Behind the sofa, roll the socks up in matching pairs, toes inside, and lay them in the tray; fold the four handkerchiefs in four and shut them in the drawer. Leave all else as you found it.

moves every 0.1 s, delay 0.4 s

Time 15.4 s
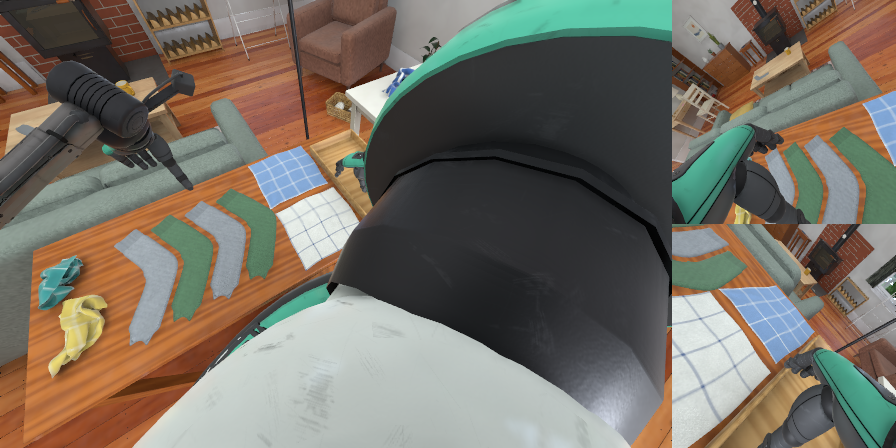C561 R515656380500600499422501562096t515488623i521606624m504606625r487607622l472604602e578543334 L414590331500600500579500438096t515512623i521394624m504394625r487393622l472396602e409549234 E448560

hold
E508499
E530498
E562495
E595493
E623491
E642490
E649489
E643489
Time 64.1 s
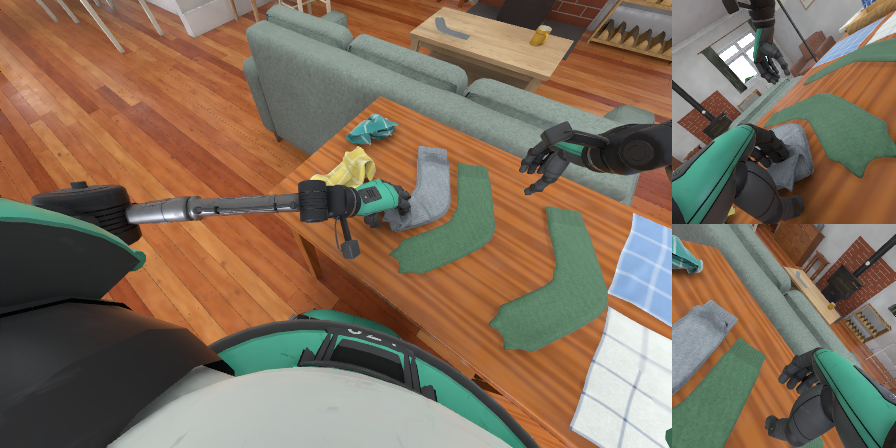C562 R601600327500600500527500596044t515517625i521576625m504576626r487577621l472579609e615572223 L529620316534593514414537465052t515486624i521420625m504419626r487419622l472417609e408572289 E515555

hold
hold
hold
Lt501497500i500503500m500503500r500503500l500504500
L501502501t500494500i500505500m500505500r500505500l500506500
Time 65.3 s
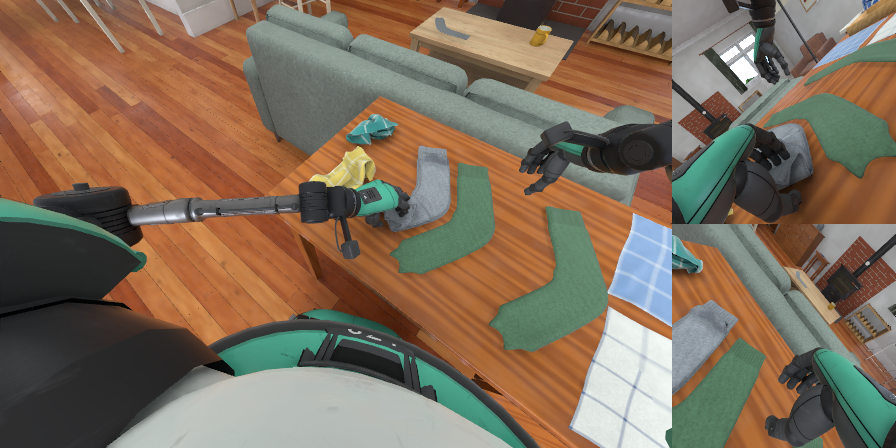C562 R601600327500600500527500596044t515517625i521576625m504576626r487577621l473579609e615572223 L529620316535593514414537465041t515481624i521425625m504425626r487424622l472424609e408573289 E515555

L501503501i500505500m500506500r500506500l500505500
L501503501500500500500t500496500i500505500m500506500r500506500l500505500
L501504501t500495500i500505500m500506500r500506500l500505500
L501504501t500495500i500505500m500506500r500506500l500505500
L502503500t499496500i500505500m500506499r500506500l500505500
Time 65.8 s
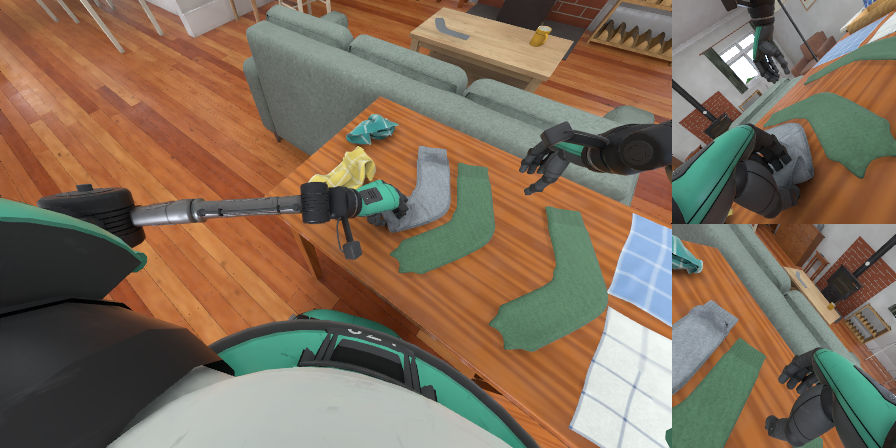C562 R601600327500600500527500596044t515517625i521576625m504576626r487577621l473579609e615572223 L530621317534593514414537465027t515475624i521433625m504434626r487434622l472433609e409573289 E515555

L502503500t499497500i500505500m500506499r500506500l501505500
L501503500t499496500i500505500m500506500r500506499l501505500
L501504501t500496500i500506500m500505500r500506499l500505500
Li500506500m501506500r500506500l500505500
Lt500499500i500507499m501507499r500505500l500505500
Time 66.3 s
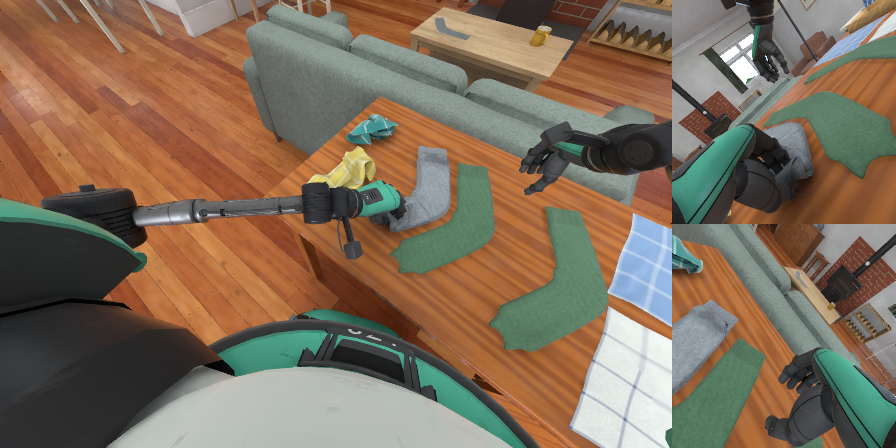C562 R601600327500600500527500596044t515517625i521576625m504576626r487577621l472579609e615572223 L530622317534593514414537465010t515467624i521441626m504444626r487444622l472441609e409574289 E515555

Lt499500500i500508498l500504500
Lt500495499i499506498m500504498
Lt500487497i499508497m500505497
L499504500499499502500t501481494i499511496m500507496
L501500501497499506500t501479493i499512495e507493511
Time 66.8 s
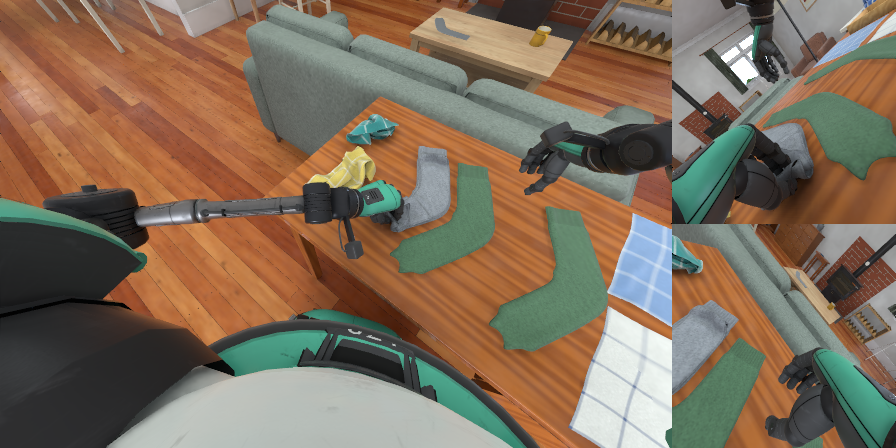C562 R601600327500600500527500596044t515517625i521576625m504576626r487577621l472579609e615572223 L530622317535593515414538465004t515466625i521445627m504448627r487451622l472448609e410574290 E515555

L503496502495500511500m501508496
L504492502495500514500
L504491501494500515500
L504491501494500515500
L504492501494500514500
L504494501494500514500
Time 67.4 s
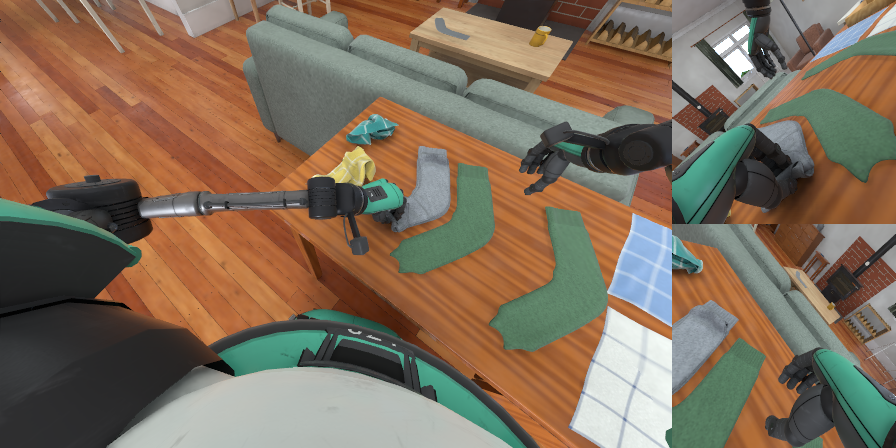C562 R601600327500600500527500596044t515517625i521576625m504576626r487577621l472579609e615572223 L531621317529595512413532463002t515465625i522447626m503449627r487452622l472451609e412571294 E515555

L504495502494500514500
L505495503494500514500
L506495503495500515500
L506496502495500515500
L506497502494501514500
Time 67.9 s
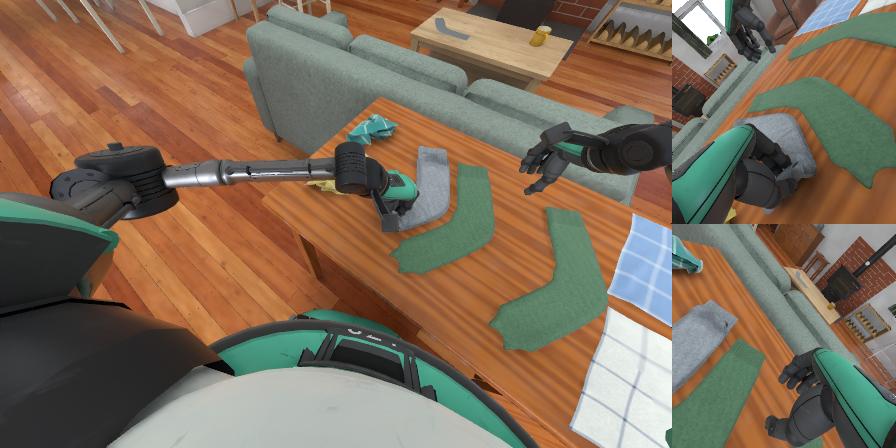C562 R601600327500600500527500596044t515517625i521576625m504576626r487577621l472579609e615572223 L532618318501600500408501461002t515466625i522448626m503449626r487453622l472451609e424566303 E515555

L506498503494500514500
L506499503495500514500
L506500502495500514500
L506500502494500514500
L506501503494500514500
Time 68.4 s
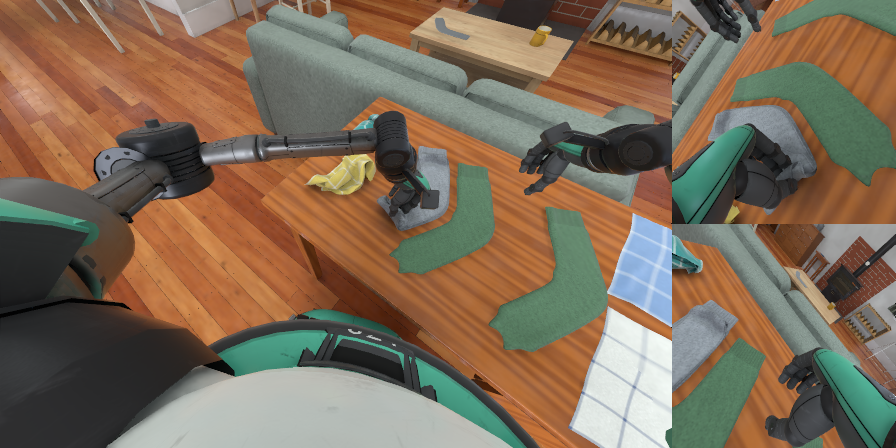C562 R601600327500600500527500596044t515517625i521576625m504576626r487577621l472579609e615572223 L533616319478597491411476462002t515466625i522448626m503449626r487453622l472451609e439562310 E515555

L506502503495500514500
L506502502495500514500
L506502502495500514500
L506503503495500514500
L506505502494500514500e539488489
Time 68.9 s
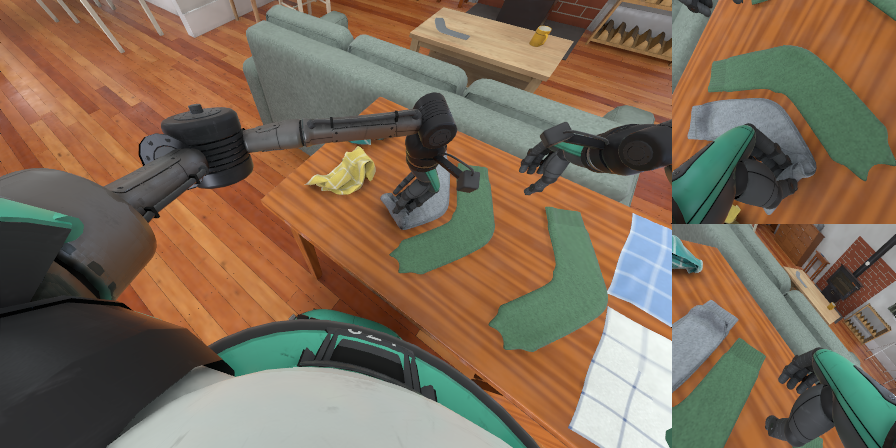C562 R601600327500600500527500596044t515517625i521576625m504576626r487577621l473579609e615572223 L536615320452585479422447467002t516466625i521448626m503450626r487453622l472451609e456559311 E515555

L506506502494501514500e542485485
L506504503495501512500
L504502502498500508500
hold
hold
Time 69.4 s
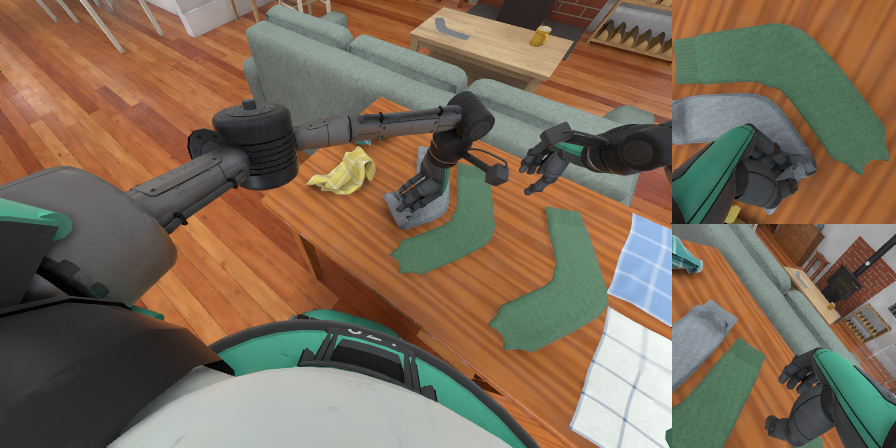C562 R601600327500600500527500596044t515517625i521576625m504576626r487577621l473579609e615572223 L538617320432567471438426474002t516466625i521448626m503450626r487453622l472451609e476555307 E515555

hold
hold
hold
hold
hold
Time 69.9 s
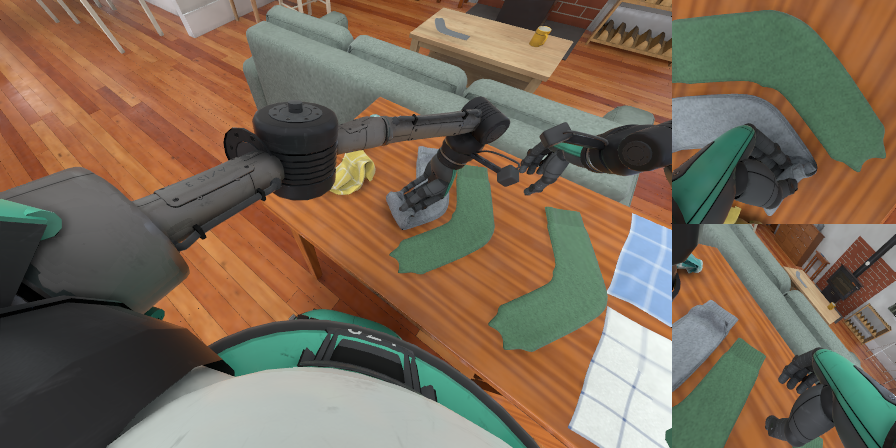C562 R600601327500600500527500596044t515517625i521576625m504576626r487577621l472579609e615572223 L539617321424556468448417478002t516466625i521448626m503450626r487453622l472451609e488552301 E515555

L500499499501500496500t501482494i499508497m501504498r500498500l500498501
L500498499502501493500t500496498i500495500m500491500r500489501l498490502
L500498500503500491500t500512499i500480500m500476501r498475501l499478501
L502499500503500491500t499518500i499479500m500476500r499473501l500476500
L503501501503500491500t499520500i499483499m501482499r501482499l501484499
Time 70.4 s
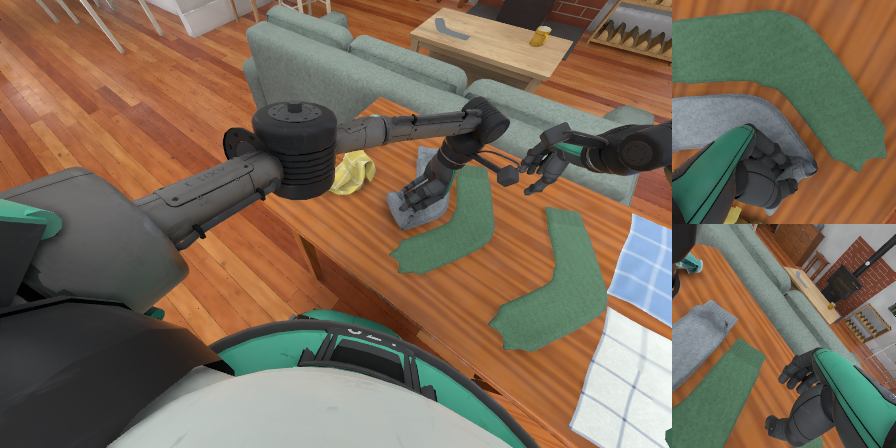C562 R601601327500600500527500596044t515517625i521576625m504576626r487577621l473579609e615572223 L539617321424557468448418478002t516466625i521448626m503450626r487453622l472451609e488552301 E515555

L504501501503500491500t500510500i500490499m501491498r502491499l501492499
L504501501503500492500m500492500l501494499
L504501501503500492500i500495500m500493500
L504501502503500491500i500496501m500494501
L504501501503499490500i500496501m500494501
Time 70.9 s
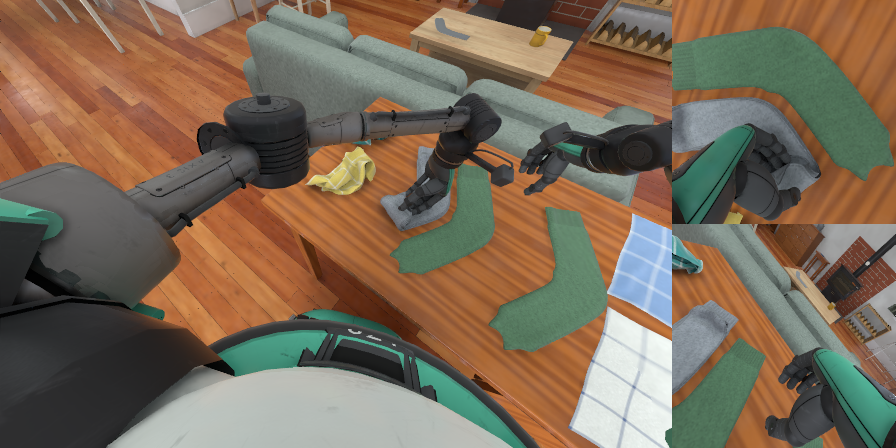C562 R601600327500600500527500596044t515517625i521576625m504576626r487577621l472579609e615572223 L541617321433569473436428474037t515480625i521428626m504428625r486426623l471426610e478553307 E515555

L503500501504499490500
L503500501504500490500i500497500
L504501502504500491500i500497500e486500504
L504501502503500492500
L503499502503500493500m499499500
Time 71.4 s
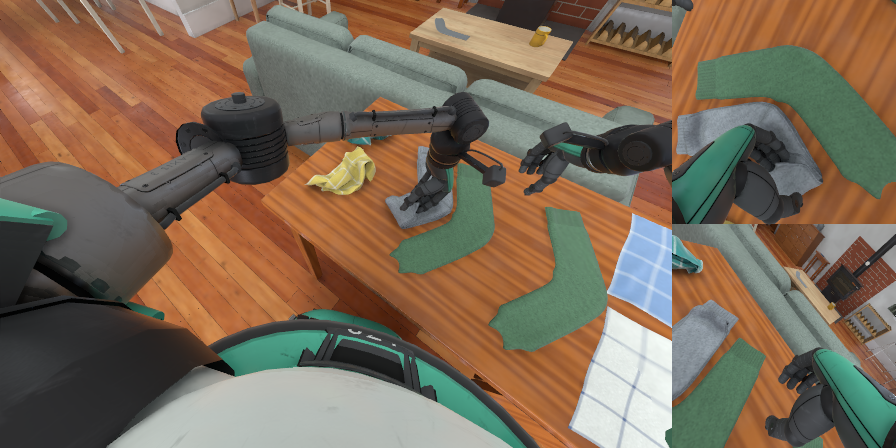C562 R601601327500600500527500596044t515517625i521576625m504576626r487577621l472579609e615572223 L544618322446581477425441470046t515484624i521424625m504423625r488423622l472421609e469555310 E515555

L503499501502500493500i500499500
L502498501503500492500m499501500
L501498500503500492500i500501500m500502500
L500499500502500495500i500502500m501503500
hold
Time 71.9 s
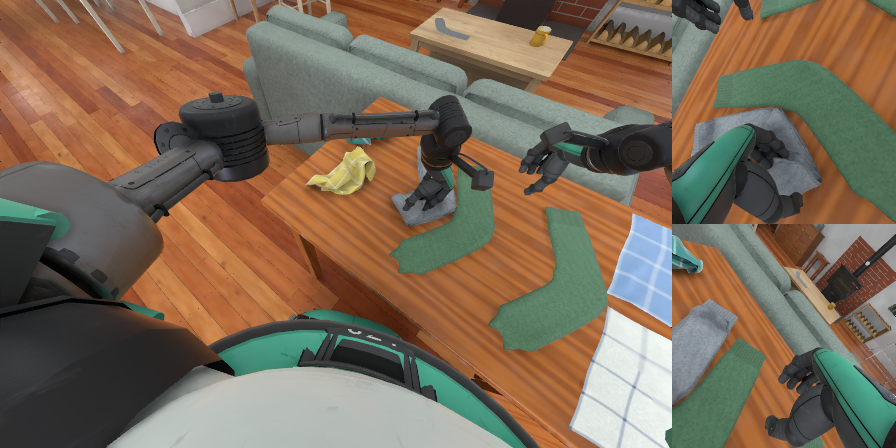C562 R601600327500600500527500596044t515517625i521576625m504576626r487577621l473579609e615572223 L546618323459590483417456466048t515484624i521421625m504420625r488423622l472421609e462555311 E515555

hold
hold
hold
R508497487 L501490501501500498500t500503500i500497500m500497500r500497500l500497500
R515494474500500501500 L502482501502499495500t500504500i500495500m500495500r500495500l500495500
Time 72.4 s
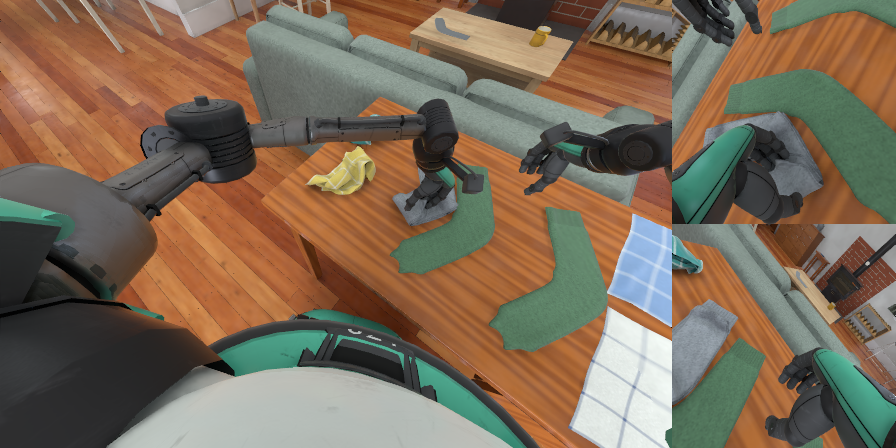C562 R601600327500600500527500596044t515517625i521576625m504576626r487577621l472579609e615572223 L547618324469594487413466464046t515484624i521423625m504423625r488423622l472420609e457557312 E515555

R518493469 L502480500503499494500t500504500i500496500
R517495471 L501485499503500494500
R516497475 L499491499504500491500
R515499477500499500500 L496496499505499488500
R515499478 L493498498505499487500
R514499479 L491498496506499486500
